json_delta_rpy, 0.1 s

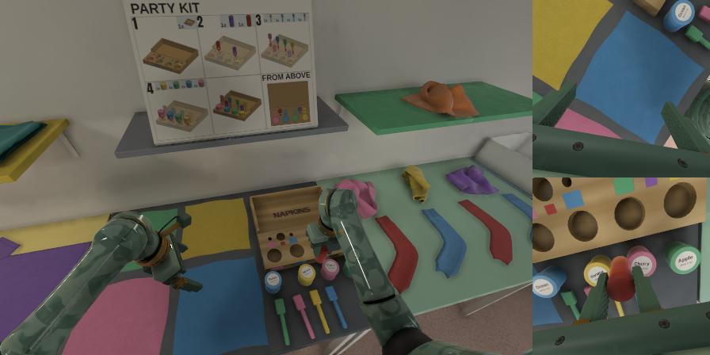R 400 -250 122, 0 -1 -100, 0 -100 1, 29. L 407 123 171, 11 -32 -94, -94 -35 0, 110. Base. Head -12 42. Camera 116 -18 709, 73 -16 -67, -21 -98 0

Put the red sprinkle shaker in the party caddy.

{"right": {"position": {"x": 16.9, "y": 11.4, "z": 0.1}, "grip": 0.17}}
